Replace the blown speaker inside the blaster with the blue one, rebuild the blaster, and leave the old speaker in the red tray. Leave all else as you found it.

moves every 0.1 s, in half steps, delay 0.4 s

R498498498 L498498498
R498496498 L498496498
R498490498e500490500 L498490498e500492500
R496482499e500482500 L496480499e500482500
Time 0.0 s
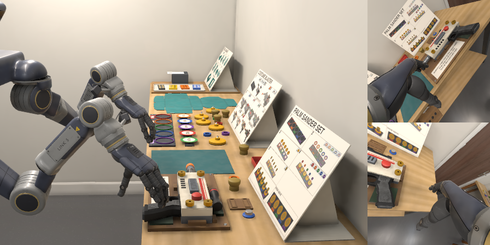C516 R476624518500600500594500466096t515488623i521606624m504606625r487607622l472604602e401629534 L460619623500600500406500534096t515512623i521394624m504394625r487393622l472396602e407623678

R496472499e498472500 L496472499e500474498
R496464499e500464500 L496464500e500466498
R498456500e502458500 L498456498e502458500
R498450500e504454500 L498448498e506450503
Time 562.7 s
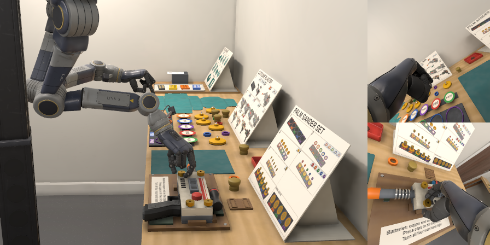C516 R500639598499600500595501468031t515524624i524570625m506570625r490540566l479539560e398583596 L470600714564576503424565496000t521456580i517452625m506456574r490460566l478461559e375587652

R498500500502406500500e548524468
R498500500502404502500t500501500i500498500m500498500
R498498500502430502500t500505500i500495500m500495500
R496498502502468500500i500495500m500495500
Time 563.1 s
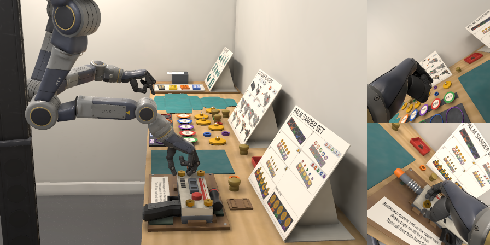C516 R500639598500600500589500545031t515524624i524570625m506570625r490540566l479539560e400588581 L470600714564576503424565496000t521456580i517452625m506456574r490460566l478461559e375587652

Rt500501500i500495500m500495500
Rt500504499i500499499m500499499
Rt501512497i499496499m500496498r500500498l500500498
Rt502521493i499492497m500492496r500500497l500500497
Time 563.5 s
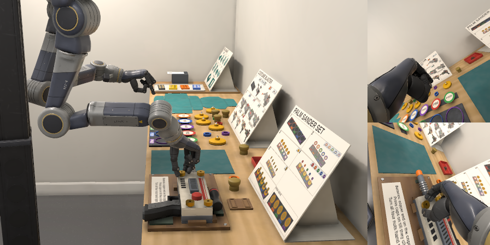C516 R501638598501600500564499577025t515526625i524566626m506566626r490540566l479539560e410591577 L470600714564577503424564497000t521456580i517452625m506456574r490460566l478461559e375587652

Rt503526491i498489496m500490495l501500497
Ri499491497r500500497l501500497
Rt504524492i499490497m499490496r500500497
Rl500500498
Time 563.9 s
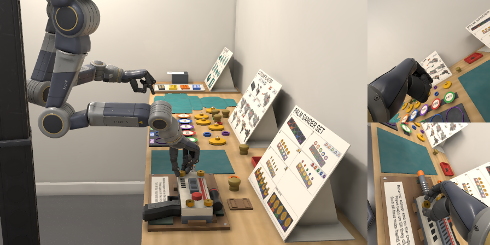C516 R500638598500600500564500577018t514529624i523562625m506562624r490540565l479539558e410591577 L470600714564576503424564496000t521456580i517452625m506456574r490460566l478461559e375587652

Rr500500497l500500498
Rt504524491l500500498
hold
Rr500501497l500501498
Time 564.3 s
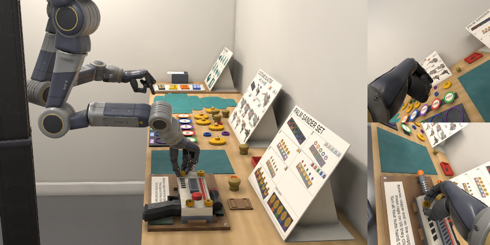C516 R500638598500600500564500577016t514530624i524561624m506561624r490540561l479539555e410591577 L470600714564576503424564496000t521456580i517452625m506456574r490460566l478461559e375587652

R498500502500502500500
R498502502500530500500
R498502502498568502500
R498500502500562500500t506524491r499501499l500501499
R500500502500528498500
hold
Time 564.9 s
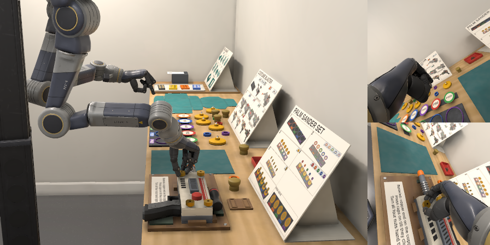C516 R500638598500600500567500575016t514530623i524561624m506561624r490541557l479540552e408591578 L470600714564576503424564496000t521456580i517452625m506456574r490460566l478461559e375587652

R500500500500502500500t508524491r500502499
hold
hold
Rt507522492i498492497
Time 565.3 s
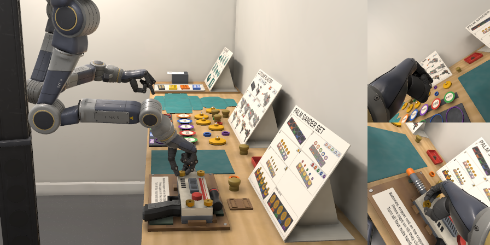C516 R500638598500600500587500549016t512531623i524560624m506563624r490541556l478541551e402589580 L470600714564576503424565496000t521456580i517452625m506456574r490460566l478461559e375587652

Rt503510497i499496499m500495498
Rt500499500i500501500m500501500
Rt500498500i500502500m500502500
Rt500498500i500503500m500503500
Rt501497500i500504500m500504500
Rt502495500i500506500m500505500r500498503l500499502
Rt503495501i500506501m500504501r500497504l501498505
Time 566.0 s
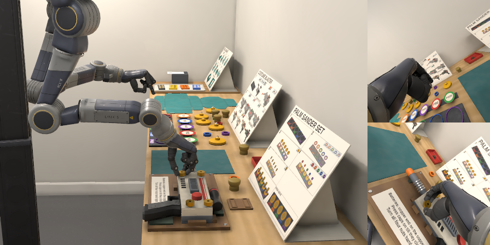C516 R500638599500600500587500549019t511529624i524561624m506564624r490543556l478541551e402589580 L470600714564576503424564496000t521456580i517452625m506456574r490460566l478461559e375587652

Rt502497501i500505501m500503501r500498506l500499504
Rt502499501r500499503
Ri500502500r500500502l500500502
R498494500r500500502
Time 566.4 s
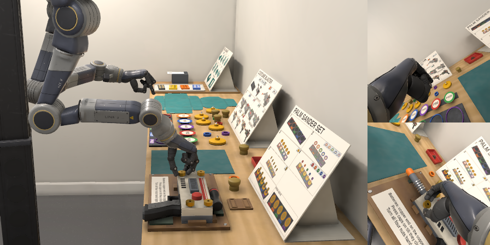C516 R500639598500600500587500549028t513525624i524566624m506568624r490542557l478541552e402589580 L470600714564576503424564496000t521456580i517452625m506456574r490460566l478461559e375587652

R498486500t500501500i500499500m501500500
R498480498i500499500r500500502l500500502
R500476496t500501500r500500502
R502476480500496500500r500500502
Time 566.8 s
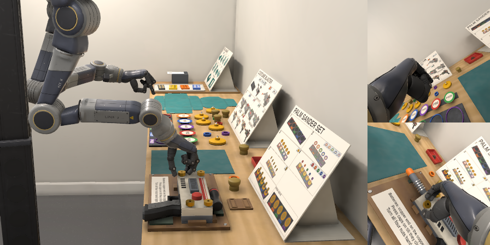C516 R500638599500600500587500549033t515523625i524571625m506570625r490540562l478540556e402589580 L470600714564576503424564496000t521456580i517452625m506456574r490460566l478461559e375587652

R504474454500494500500r500500502l501500501
R506482424500488500500l501500501
R510492402500484500500r500500501
R512498390500480500500l500499501
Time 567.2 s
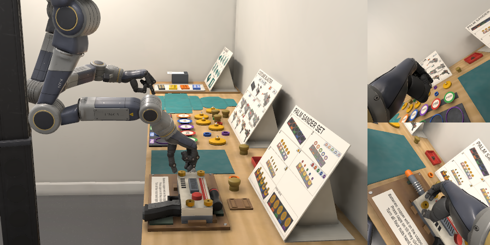C516 R500634598500600500587500549032t515523625i524570625m507570625r490540564l478540558e403589579 L470600714564576503424564496000t521456580i517452625m506456574r490460566l478461559e375587652

R512500388500478500500
R512500388500478500500
R510500390500478502500
R508500402500482502500
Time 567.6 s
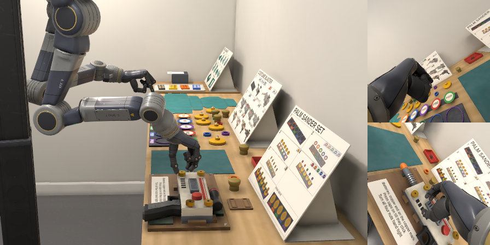C516 R503631577500600500581500559031t515524625i524570625m507570625r490540566l479539559e411591580 L470600714564576503424564496000t521456580i517452625m506456574r490460566l478461559e375587652

R508500418500488500500
R504502442500492500500
R502506464
R498506484498498500500
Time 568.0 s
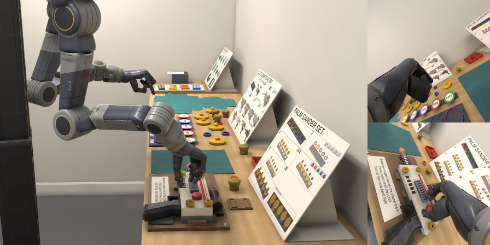C516 R505631556500600500571500570031t515524625i524570625m507570625r490540566l478539560e428594574 L470600714564576503424564496000t521456580i517452625m506456574r490460566l478461559e375587652

R498502496
hold
hold
hold
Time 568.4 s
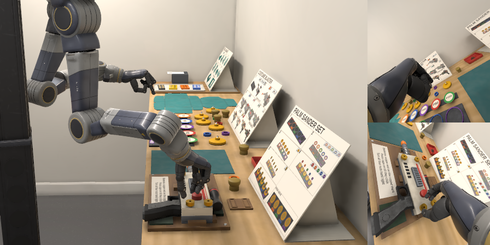C516 R506633545500600501568500574031t515524625i524570625m507570625r490540566l478539560e435593571 L470600714564576503424564496000t521456580i517452625m506456574r490460566l478461559e375587652

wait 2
R500514500
R500530500
R500528500
R498520500
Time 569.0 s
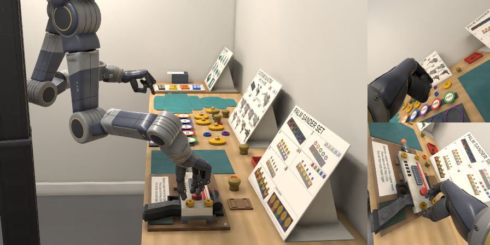C516 R506633545500600500567500574031t515524625i524570625m507570625r490540566l478539560e434593571 L470600714564576503424564496000t521456580i517452625m506456574r490460566l478461559e375587652

hold
hold
R498498500
Rt500506500i500496500m500495500
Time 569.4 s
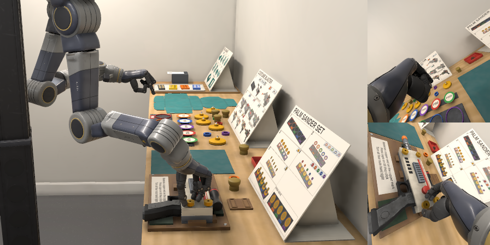C516 R507639545500600500567500574031t515524625i524570625m507570625r490540566l478539560e434593571 L470600714564576503424564496000t521456580i517452625m506456574r490460566l478461559e375587652

hold
Rt500506500i500496500m500495500
Rt500501500i500496500m500495500
Rt500504499i500499500m499499500
Rt501512496i499496499m499496498r500500498l501501498
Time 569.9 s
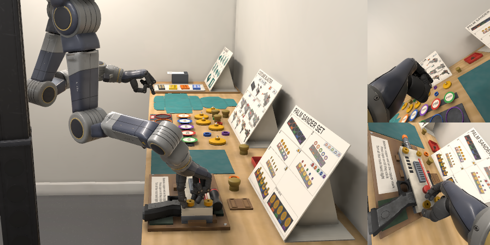C516 R507639545500600500567500574025t515527625i524567625m507567625r490540566l478539560e434593571 L470600714564576503424564496000t521456580i517452625m506456574r490460566l478461559e375587652

Rt502521493i499493497m499493496r500500497
Rt502524491i498491497m500491496l501501497
Rt502525491i499491497m500490496r500500497
Rr500500497l500500498
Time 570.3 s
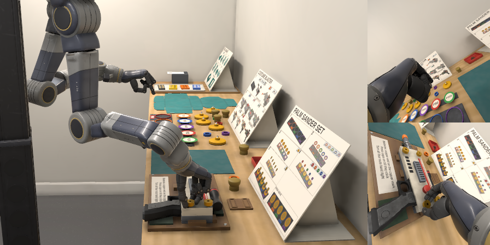C516 R506639544500600500567500574020t515529624i524564625m506564625r490540566l478539559e434593571 L470600714564576503424564496000t521456580i517452625m506456574r490460566l478461559e375587652

Ri499491497m499489495l500500498
Rt502525490r500500497l500500498
Rl500501498
hold
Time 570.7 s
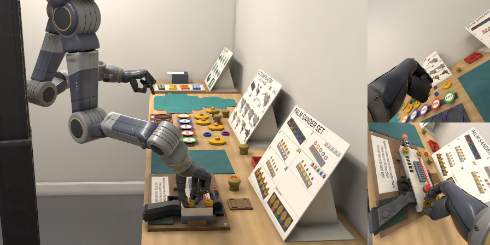C516 R506639544500600500567500574016t515531624i524562624m506563624r490540562l479540556e434593571 L470600714564576503424564497000t521456580i517452625m506456574r490460566l478461559e375587652

Rr500501497l500501498
R500498502500522500500
R500498502500560500500
R500496504500566498500r500501499l500501498
R502496502500536498500
Rt508524491r499501499
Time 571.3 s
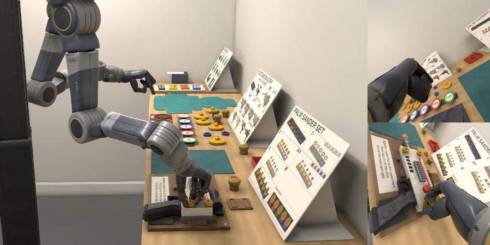C516 R506639544500600500569500572015t515532624i524562624m505563624r490541558l478541553e433593572 L470600714564576503424564497000t521456580i517452625m506456574r490460566l478461559e375587652

hold
R502496500500502498500t510523492r499501499
hold
Rt510522492i498493498m500490496r500501500
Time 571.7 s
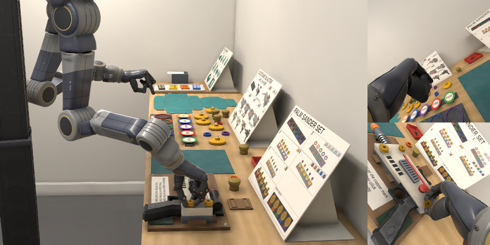C516 R506639545499600500589500545014t510533623i524560624m505563624r490542556l478542551e425593576 L470600714564576503424565496000t521456580i517452625m506456574r490460566l478461559e375587652

R502496500498522500500t510521493i498494498
R502496500498562500500
R502496500500568498500t511520493m500491497
R502496498500538496500
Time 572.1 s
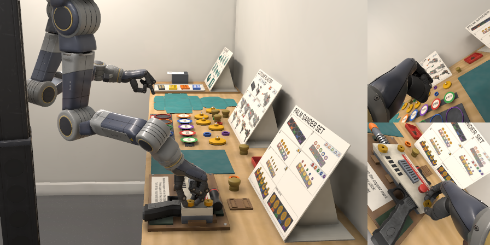C516 R506639545500600500589500545015t511532623i524560624m505563624r489542556l478542551e425593576 L470600714564576503424564496000t521456580i517452625m506456574r490460566l478461559e375587652

Rt513519494m500492497
hold
Rt513519494
R500496504m500494498
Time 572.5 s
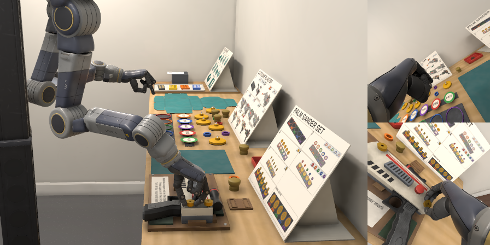C516 R506639544500600500599500511015t510532623i524562624m505563624r490543556l478542551e416592580 L470600714564576503424564496000t521456580i517452625m506456574r490460566l478461559e375587652

hold
Rt506510498i499496499m500497499
Rt499500500i500499500m500500499
Rt500499500i500501500m500501500
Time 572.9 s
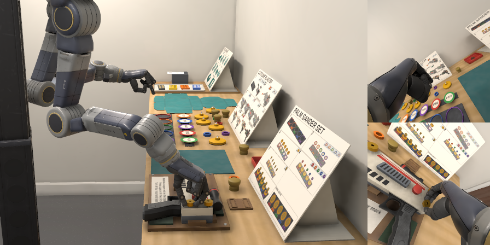C516 R506639544500600500600500510016t511531624i524562624m505562624r490543556l478542551e416592580 L470600714564576503424564497000t521456580i517452625m506456574r490460566l478461559e375587652

Rt501498500i500503500m500503500
Rt502497500i500504500m500504500
Rt503494499i500507500m500506500r500499502l500499501
Rt504494500i500505501m500505501r500497503l501497503
Rt504495500m501504501r500498506l500499504
Rt502498500i500502500m501504501r500499504l501499503
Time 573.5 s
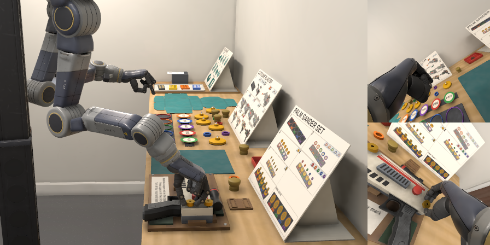C516 R507638545501600500600499510024t511527624i524565625m505565624r490543556l478542551e416592580 L470600714564576503424564496000t521456580i517452625m506456574r490460566l478461559e375587652

Rt501500500i500501500m501504501r500500503l501499506
R498496500r500500502
R498488500m500503501r500500502
R498480500500500502500m500501500r500500502
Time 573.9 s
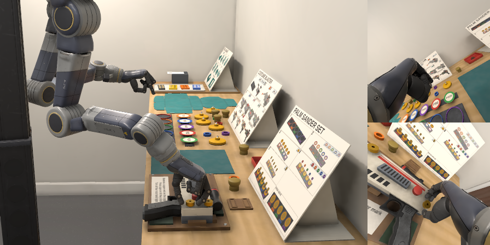C516 R507638545501600500600499510033t515522624i524570625m506569625r490540561l478540555e416592580 L470600714564576503424564496000t521456580i517452625m506456574r490460566l478461559e375587652

R500476498m500499500r500500502
R498464502r500500502
R498442506500498500500r500500502
R494424522500496500500
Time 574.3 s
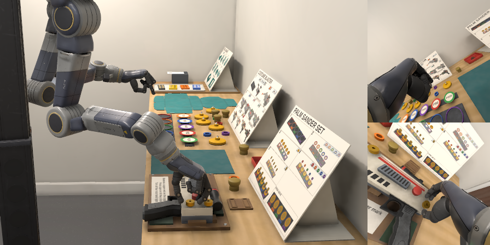C516 R506635545500600500600500509034t515522624i524571625m506572626r490540564l479539559e416592580 L470600714564576503424564496000t521456580i517452625m506456574r490460566l478461559e375587652

R488412546500494500500
R482422574500492500500
R478446596500492500500e464492512
R474472610502492500500
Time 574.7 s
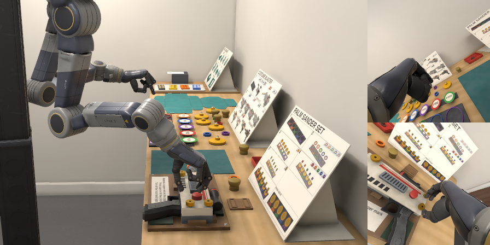C516 R506624547500600500599500511034t515522624i524571625m506571626r490540566l479539559e417593579 L470600714564576503424564496000t521456580i517452625m506456574r490460566l478461559e375587652

R474488614502492500500
R474498608500492500500
R478500594500494500500
R484500572502496500500
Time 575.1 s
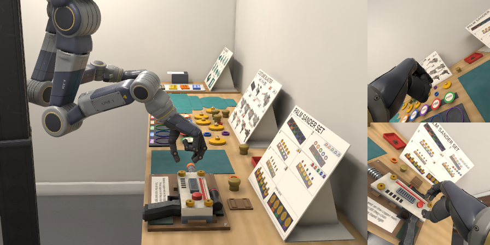C516 R502612566500600500599500516034t515522624i524571625m506571626r490540566l479539559e410591581 L470600714564576503424564496000t521456580i517452625m506456574r490460566l478461559e375587652

R490500546
R494500524
hold
R498500500500498500500
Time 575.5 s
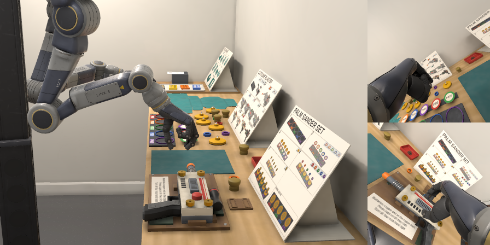C516 R497612588500600500598500521034t515522624i524571625m506571626r490540566l479539559e401588579 L470600714564576503424564496000t521456580i517452625m506456574r490460566l478461559e375587652

hold
hold
hold
hold
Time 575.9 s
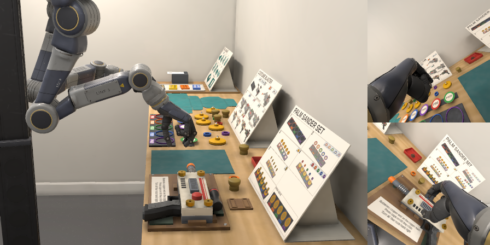C516 R497612590500600500598500522034t515522624i524571625m506571626r490540566l479539559e400588579 L470600714564576503424564496000t521456580i517452625m506456574r490460566l478461559e375587652

R498498500
hold
hold
hold
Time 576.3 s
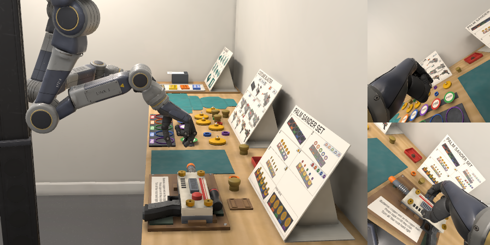C516 R497612590500600500598500522034t515522624i524571625m506571626r490540566l479539559e400588579 L470600714564576503424564496000t521456580i517452625m506456574r490460566l478461559e375587652

hold
hold
hold
hold
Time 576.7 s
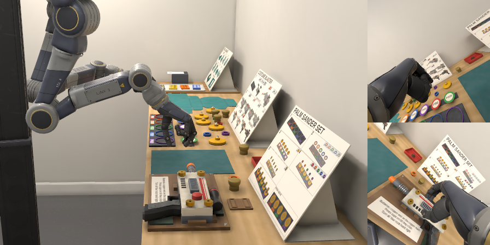C516 R497612590500600500598500522034t515522624i524571625m506571626r490540566l479539559e400588579 L470600714564576503424564496000t521456580i517452625m506456574r490460566l478461559e375587652

done
